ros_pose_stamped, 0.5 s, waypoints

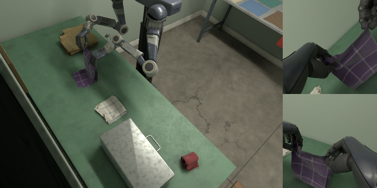R 454 -93 1009, 28 58 -76, 91 10 41, 0, tips 16 47 121, 22 60 125, 4 53 123, -13 52 122, -27 54 110. L 469 52 986, 34 -5 -94, -92 21 -34, 0, tips 18 -47 122, 23 -60 126, 4 -53 124, -12 -52 122, -28 -53 109. Base. Camera 946 981 2041, -44 -40 -80, -76 64 10
right_pose: {position: {x: 0.4536, y: -0.0930, z: 1.0087}, orientation: {x: -0.581, y: -0.737, z: -0.337, w: 0.073}}
right_gripper: {position: 0.0000}
right_thumb: {thumb_x: 0.0158, thumb_y: 0.0468, thumb_z: 0.1209}
right_index: {index_x: 0.0215, index_y: 0.0595, index_z: 0.1254}
right_middle: {middle_x: 0.0039, middle_y: 0.0528, middle_z: 0.1234}
right_ring: {ring_x: -0.0126, ring_y: 0.0523, ring_z: 0.1218}
right_little: {little_x: -0.0275, little_y: 0.0541, little_z: 0.1095}
left_pose: {position: {x: 0.4691, y: 0.0524, z: 0.9863}, orientation: {x: -0.616, y: 0.769, z: -0.129, w: 0.118}}
left_gripper: {position: 0.0000}
left_thumb: {thumb_x: 0.0177, thumb_y: -0.0473, thumb_z: 0.1215}
left_index: {index_x: 0.0228, index_y: -0.0598, index_z: 0.1262}
left_middle: {middle_x: 0.0041, middle_y: -0.0533, middle_z: 0.1236}
left_ring: {ring_x: -0.0124, ring_y: -0.0516, ring_z: 0.1219}
left_little: {little_x: -0.0280, little_y: -0.0531, little_z: 0.1093}
base: {forward: 0.0000, left: 0.0000, turn_left: 0.000}

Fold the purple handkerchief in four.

right_pose: {position: {x: 0.4165, y: -0.0922, z: 0.9789}, orientation: {x: -0.571, y: -0.740, z: -0.351, w: 0.057}}
right_thumb: {thumb_x: 0.0163, thumb_y: 0.0504, thumb_z: 0.1194}
right_index: {index_x: 0.0208, index_y: 0.0515, index_z: 0.1226}
right_middle: {middle_x: 0.0040, middle_y: 0.0530, middle_z: 0.1232}
right_ring: {ring_x: -0.0126, ring_y: 0.0522, ring_z: 0.1218}
right_little: {little_x: -0.0274, little_y: 0.0541, little_z: 0.1095}
left_pose: {position: {x: 0.4340, y: 0.0530, z: 0.9577}, orientation: {x: -0.612, y: 0.766, z: -0.141, w: 0.133}}
left_thumb: {thumb_x: 0.0189, thumb_y: -0.0677, thumb_z: 0.1107}
left_index: {index_x: 0.0202, index_y: -0.0407, index_z: 0.1182}
left_middle: {middle_x: 0.0045, middle_y: -0.0495, middle_z: 0.1218}
left_little: {little_x: -0.0279, little_y: -0.0530, little_z: 0.1094}
base: {forward: 0.0000, left: -0.0002, turn_left: 0.000}
